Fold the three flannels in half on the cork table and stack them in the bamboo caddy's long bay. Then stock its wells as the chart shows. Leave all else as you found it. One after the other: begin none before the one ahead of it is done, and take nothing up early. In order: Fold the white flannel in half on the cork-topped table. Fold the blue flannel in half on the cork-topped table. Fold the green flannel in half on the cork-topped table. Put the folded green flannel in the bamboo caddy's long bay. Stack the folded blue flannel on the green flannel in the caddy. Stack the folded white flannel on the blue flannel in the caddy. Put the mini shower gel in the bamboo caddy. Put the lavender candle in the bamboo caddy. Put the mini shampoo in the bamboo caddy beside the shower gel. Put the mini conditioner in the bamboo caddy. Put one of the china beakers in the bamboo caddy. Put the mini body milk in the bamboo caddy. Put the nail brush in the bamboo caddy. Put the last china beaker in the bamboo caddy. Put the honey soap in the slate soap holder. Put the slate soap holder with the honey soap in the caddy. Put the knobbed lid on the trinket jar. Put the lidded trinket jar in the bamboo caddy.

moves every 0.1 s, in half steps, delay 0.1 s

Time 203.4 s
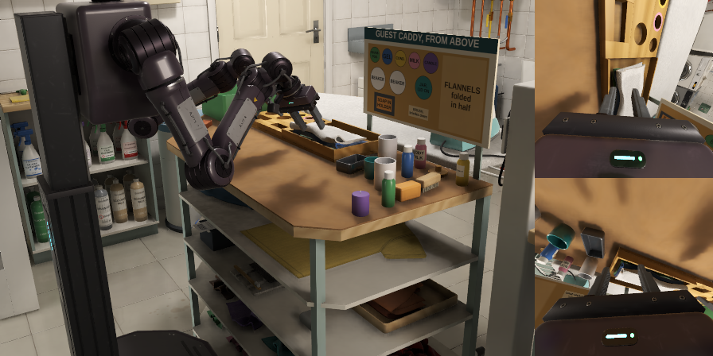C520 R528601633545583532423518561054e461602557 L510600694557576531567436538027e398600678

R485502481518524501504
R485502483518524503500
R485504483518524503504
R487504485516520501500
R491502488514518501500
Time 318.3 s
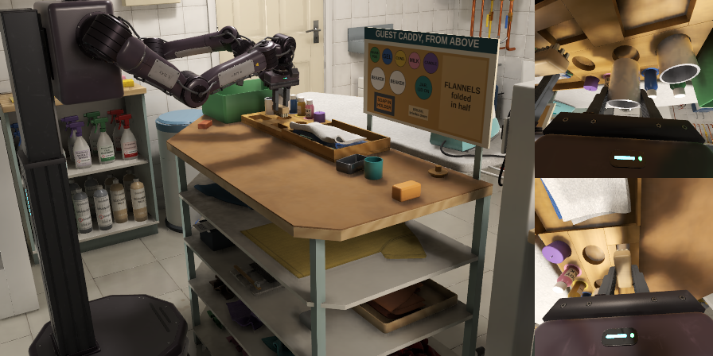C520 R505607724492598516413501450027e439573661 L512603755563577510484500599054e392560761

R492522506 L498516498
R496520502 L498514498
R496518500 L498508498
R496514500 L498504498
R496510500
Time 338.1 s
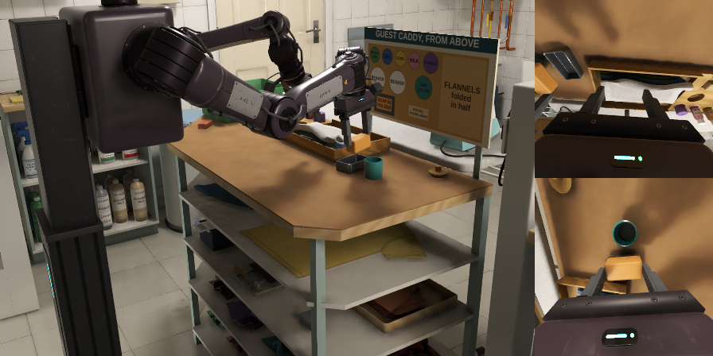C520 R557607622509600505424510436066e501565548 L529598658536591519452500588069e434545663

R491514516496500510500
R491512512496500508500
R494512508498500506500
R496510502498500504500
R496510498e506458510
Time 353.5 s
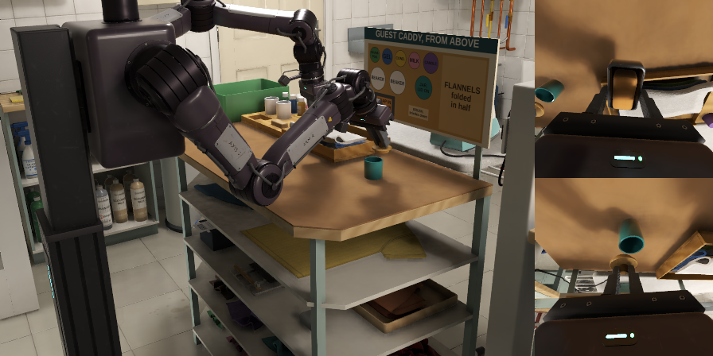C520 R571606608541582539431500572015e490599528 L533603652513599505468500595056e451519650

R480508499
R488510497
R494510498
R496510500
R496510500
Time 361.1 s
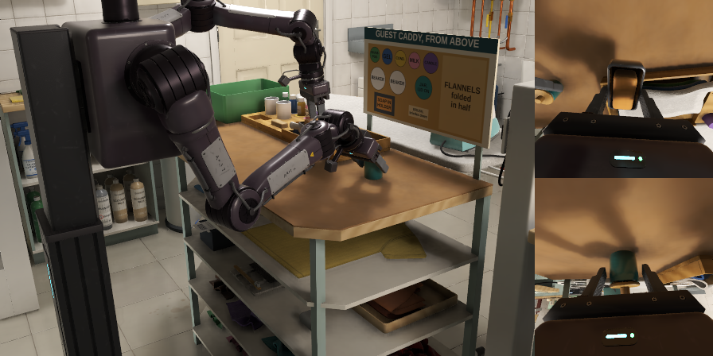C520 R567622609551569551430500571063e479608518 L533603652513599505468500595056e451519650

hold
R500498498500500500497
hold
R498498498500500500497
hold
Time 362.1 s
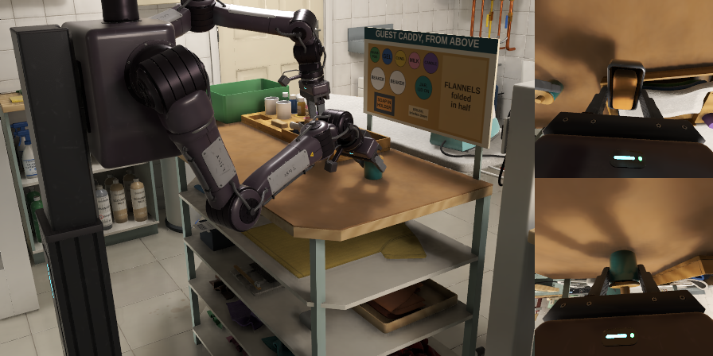C520 R567622609551569550430500571049e479608518 L533603652513599505468500595056e451519650

hold
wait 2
R498496498 L498496496500504500500
R500494498 L498496494500508500500
R500490498 L500498490500516500500
R498488498 L503498486500522500500
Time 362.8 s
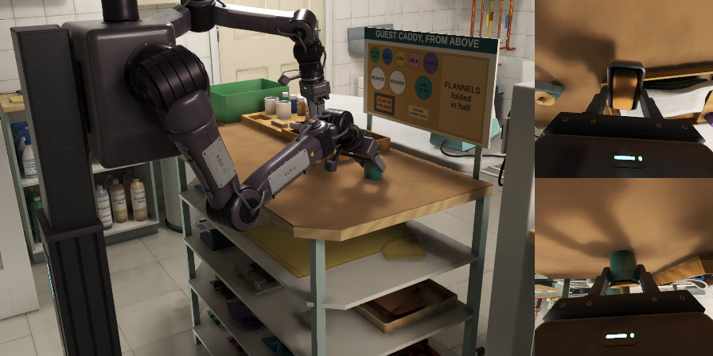C520 R567622609551570550430500571049e479608518 L533603652513599504472500596056e451519650

R498486498 L503496484500528500500
R500484498 L503496482500532500500
R500482498 L503498482500534500500
R500482498 L505498482500532498500
R500482498500502500500 L505496482500532498500
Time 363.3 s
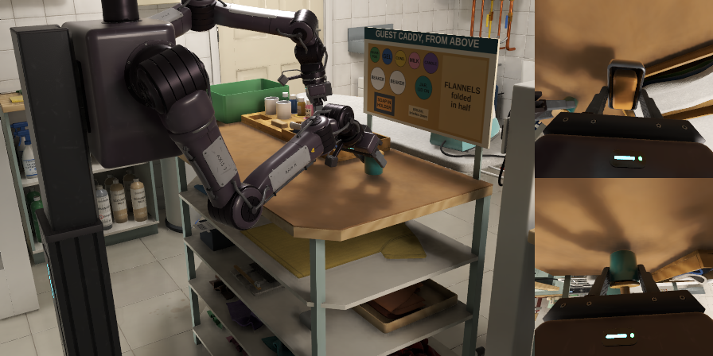C520 R567618609551569550430500571049e480607519 L535603648513599500501500600056e452518649

R500482498 L503496484500532500500
R504480496500504500500 L503496484500532500500e513492485
R508478494502508500500 L503498482500534500500
R508476494502508500500 L503496482500534500500
R508476492500508500500 L503498482500532500500
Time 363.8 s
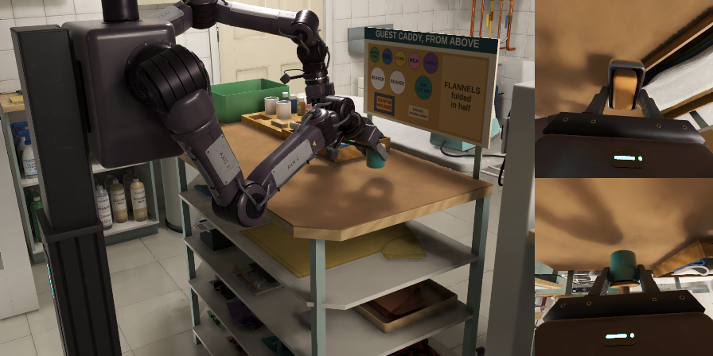C520 R569613609553569548433499574049e483606519 L536603643513599496532500595056e453516646

R510474492500508498500 L503498482502532500500
R512474495500510498500 L503498482502532500500
R510476494500510500500 L503496482500532500500
R510474492500510500500 L501496484500532500500
R508476492500508500500 L501496484500532500500
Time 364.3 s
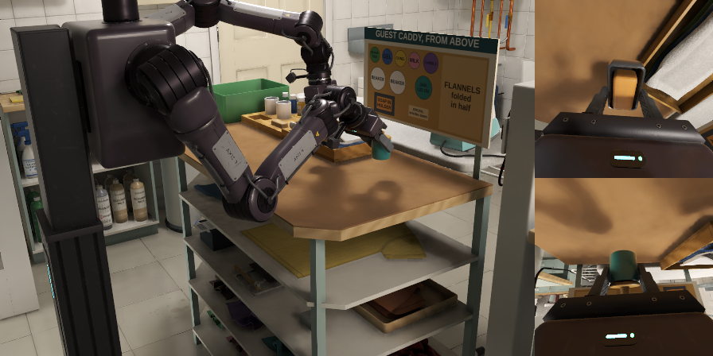C520 R572607608558569543440500580049e489604519 L538603639511599492560500580056e456515643

R510476492500508500500 L503496484500532500500
R508478494500508500500 L503498484500534500500
R508480494500508500500 L501498482500532500500
R506486496 L501498484500528498500
R502490498500502500500 L501498486500524498500
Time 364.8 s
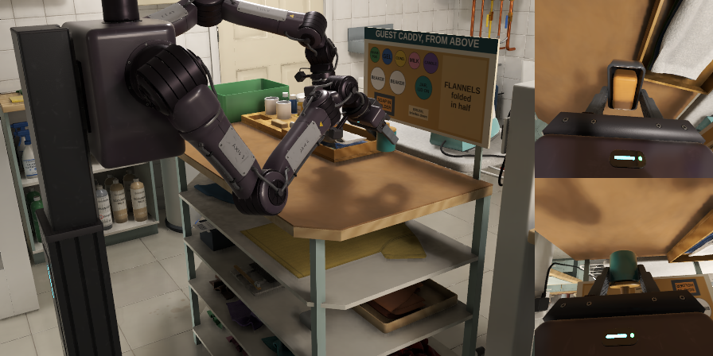C520 R575602607560570539446500584049e493601519 L539603636508599489580500560056e458514640

R498494498 L498498492500518500500
L498496494500512500500
hold
hold
hold
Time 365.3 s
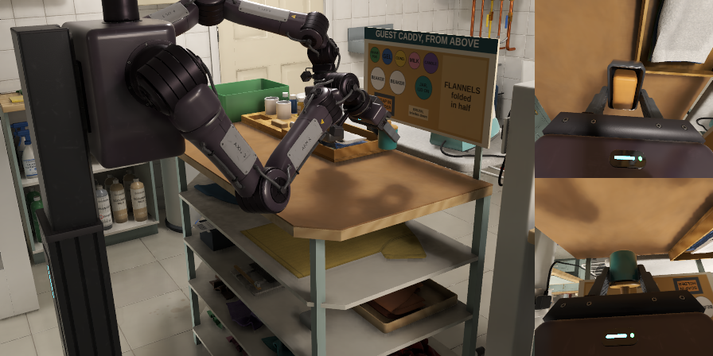C520 R576601606561570539446500584049e494601519 L539603634507599488588500548056e459513639

hold
B500501500
B500504500
B501510500
B501518500
B501525501
B502532501
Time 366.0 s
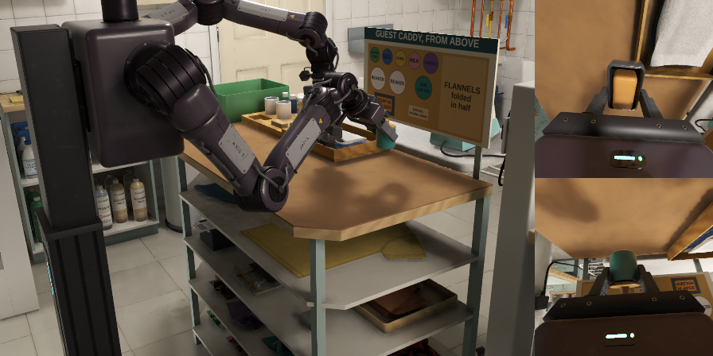C520 R574601611560570539446499584049e491601526 L537603638507599488588500548056e456514645

B502538501
B502544501
B503549501
B503554501
B503558501
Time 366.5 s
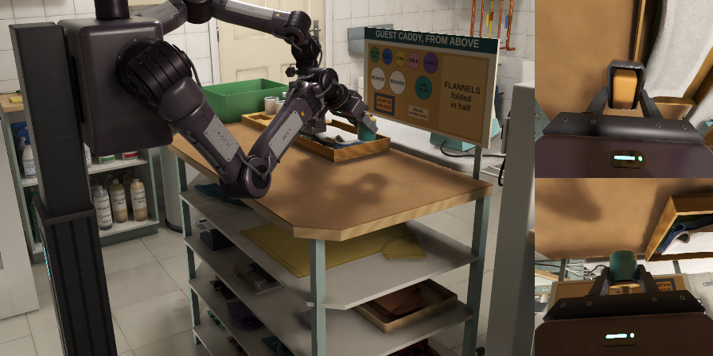C520 R564601630560570539446500584049e482601543 L528603657507599488588500548056e447514662

B503560501
B504563501
B504565501
B504566501
B503566502
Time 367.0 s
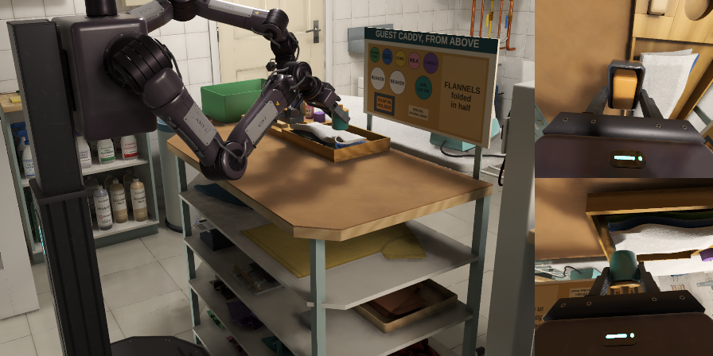C520 R547601665560570539446500584049e464601581 L511603692507599488587500548056e429514700

B503565502
B503563501
B503560501
B503558501
B503554501
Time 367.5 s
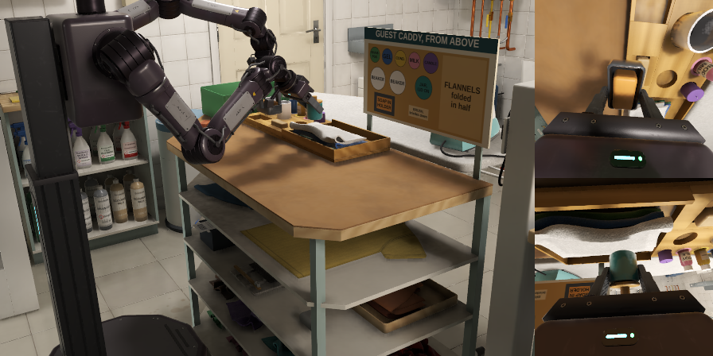C520 R531601698560570539445500584049e449601612 L494603724507599488587500549056e413513731

B503549501
B503543501
B502538501
B502532500
B501525500
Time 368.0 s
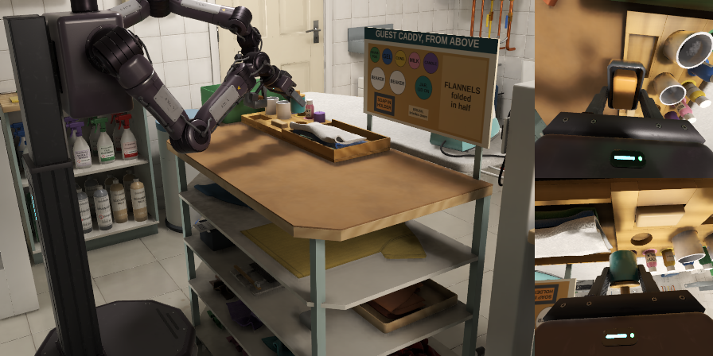C520 R520601720560570539445500583049e439601633 L483603747507599488587500549056e402514752

B501518500
B501511501
hold
hold
hold
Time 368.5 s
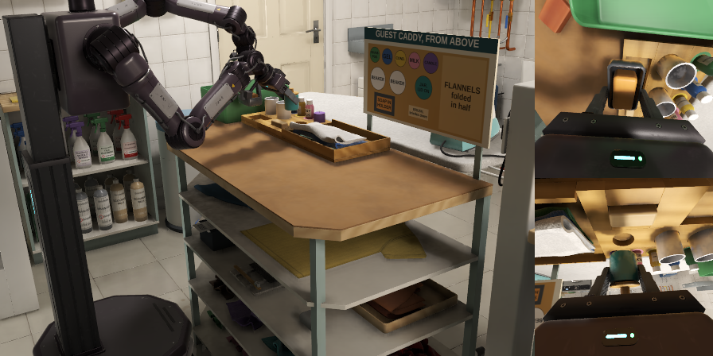C520 R517601727560570540445500583049e437601638 L480603754507599488587500549056e400514757

hold
hold
hold
R500500500 L500500500
R502504502 L502502498
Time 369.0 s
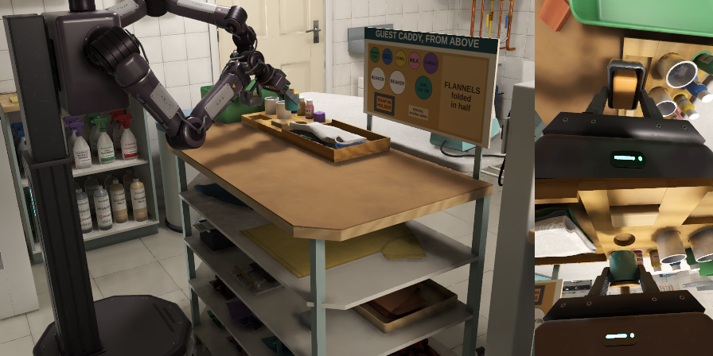C520 R517601727560570540445500583049e437601638 L480603753507599488587500549056e400514756

R506508504 L506508498e516522491
R508512508 L510514502e523534489
R511516513500502500500 L514518505e527534481
R513518515 L516518507e527526475
R514518511500502498500 L514518503e525526475
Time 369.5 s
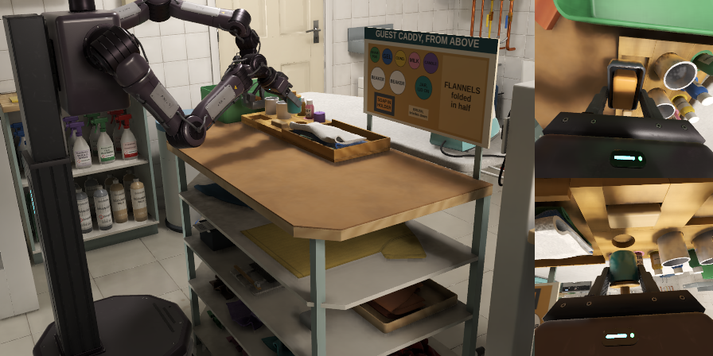C520 R520605729560570539445500584049e437600640 L484607754507599488587500549056e404519754

R510518508 L510518502e525530475
R506516506 L508516500e521528479
R504514504 L504514500e517526483
R502512502 L500514500
R500512500 L498512500
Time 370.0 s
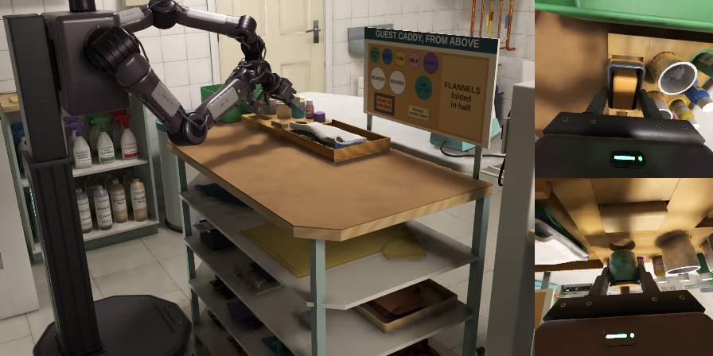C520 R523610732561569539446500584049e437599641 L487612755507599488587500549056e407525751

R498510500 L498510498
R498508500 L496510498
R498506500 L496506498
hold
R498500498 L496498498
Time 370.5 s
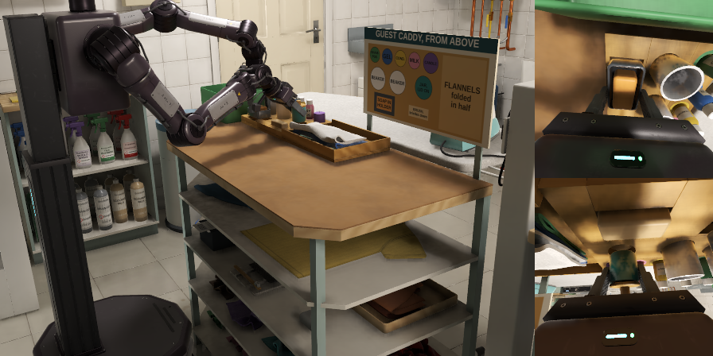C520 R523613732561569539446500584049e437599641 L487615755507599488587500549056e408527751

L496498498
hold
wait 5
L494498496
hold
hold
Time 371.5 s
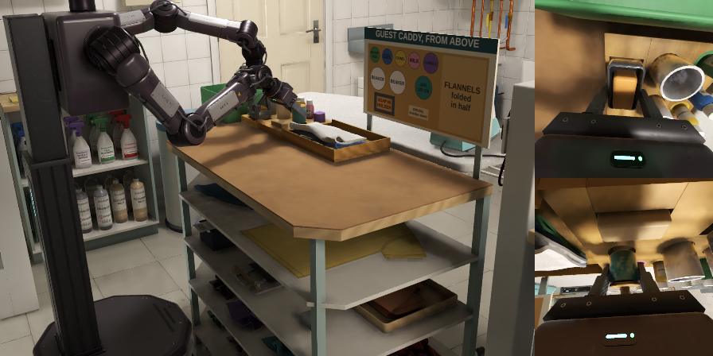C520 R523613732561569539446500584049e437600641 L487615755507599488587500549056e408527751

L496496500
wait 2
R498500498 L496498498
L496500498
R498502498 L496502498
R500504498 L496504498
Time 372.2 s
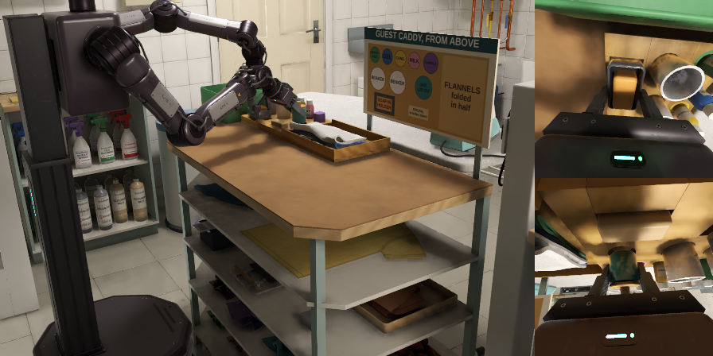C520 R523613732561569539446500584049e437600641 L488615755507599488587500549056e408527751

R498506498 L494506498
R498506498 L494506498
R498506498 L496506498
R498506498 L496506498
R498504498 L496504498
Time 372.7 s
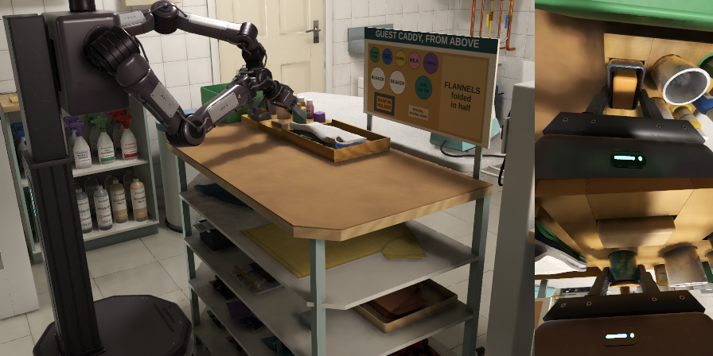C520 R523616732561569539446500584049e436600641 L488618755507599488587500549056e408528751

L496500498
R496498498
hold
R498498498
hold
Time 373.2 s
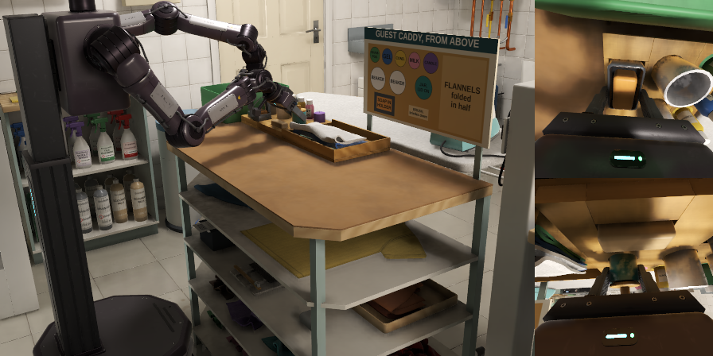C520 R523617732561569539446500584049e436600641 L488618755507599488587500549056e408529751

hold
L496500498
R498498498
R498502498 L494502498
R498504498 L494504498
R498506498 L496506498
R498506498 L496504498
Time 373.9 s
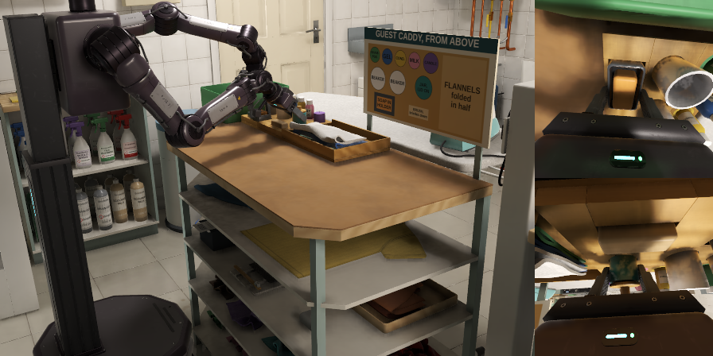C520 R523617732561569539446500584049e436600641 L488620755507599488587500549056e408529751

R498504498 L494504498
R498502498 L494502498
L496502498
L496500498
hold
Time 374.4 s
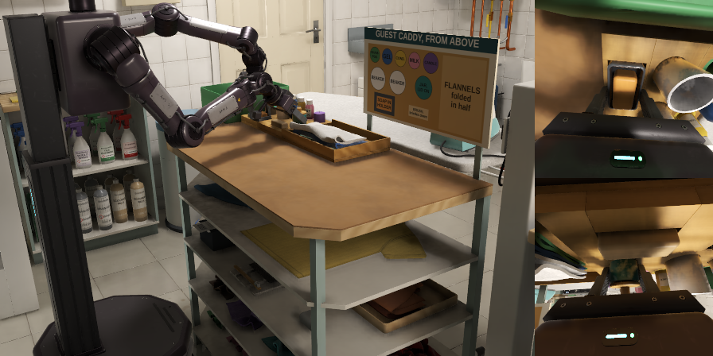C520 R523619732561569539446500584049e435601641 L488621755507599488587500549056e409530750

R498500500
hold
L496500498500500500497
hold
hold
R498500498500500500515 L496500498500500500508
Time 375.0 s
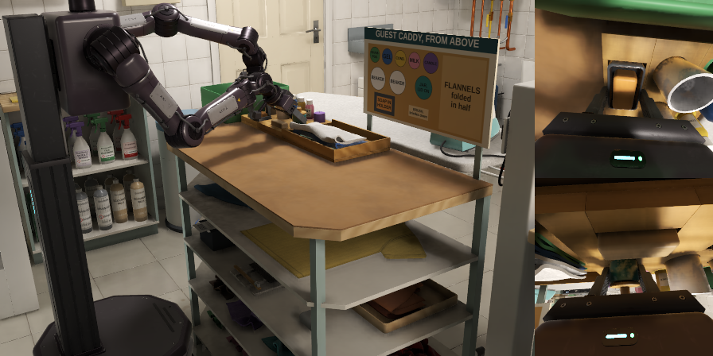C520 R523619732561569539446500584049e435601641 L488621755507599488587500549055e409530750

R498498498
hold
hold
hold
hold
hold
